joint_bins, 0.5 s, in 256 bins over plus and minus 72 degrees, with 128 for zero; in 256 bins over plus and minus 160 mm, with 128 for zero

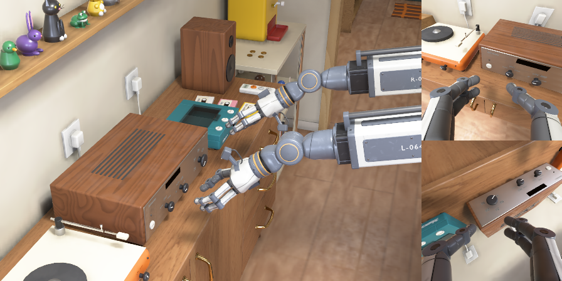R joints -8 79 30 24 -27 -82, 675 -41 896, 76 29 -58, 4 87 49, 47, tips 0 -35 145, 12 29 146, -12 29 146. L joints 7 77 9 -12 -24 106, 657 270 876, 78 19 -59, 25 -97 3, 45, tips 0 34 146, 12 -28 147, -12 -28 147. Torso joints 610. Camera 249 1376 1718, 29 -81 -50, -94 -33 0

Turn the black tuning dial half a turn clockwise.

114 104 143 144 188 133 97 128 121 130 128 138 130 128 138 130 129 104 152 124 185 147 78 128 123 127 128 130 127 128 130 127 128
